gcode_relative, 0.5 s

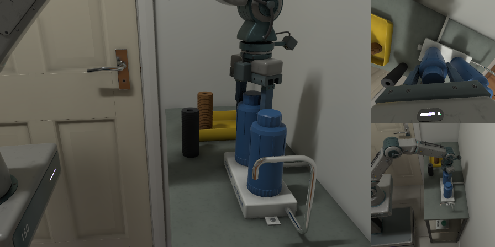R 625 92 1014, -1 0 -100, 40 -92 0, 65. Base. Camera 393 -563 1260, 12 92 -37, 99 -13 -2

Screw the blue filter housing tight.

G91 G1 X0.1 Y0.4 Z0.3 A0.2 B0.1 C1.5 S85.9
